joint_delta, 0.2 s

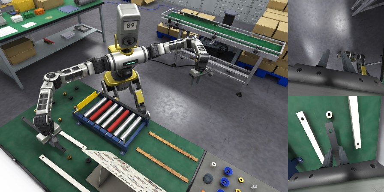R joints 114 81 -116 67 -85 89 -43, 389 -604 71, 0 0 -100, 47 -88 0, 19. L joints 131 65 -117 99 -73 98 31, 417 355 187, 0 0 -100, 0 -100 0, 39. Torso joints 292. Base. Camera 1063 -446 997, -60 36 -71, 47 88 5

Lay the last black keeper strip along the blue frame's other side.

R532480532563494561582481 B500500500
